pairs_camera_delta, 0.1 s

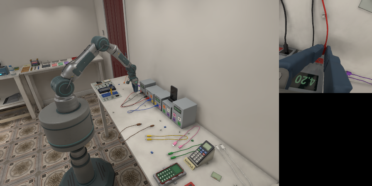R -39 -20 1591, 16 84 52, -46 -40 79, 7. Base. Camera 776, -5 -88 -47

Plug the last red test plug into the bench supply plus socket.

position x=+8 y=+8 z=+8 rotation rx=+0.2 ry=+0.1 rz=-0.3 grip=-1 | base forward=+0 left=+0 turn_left=+0.0
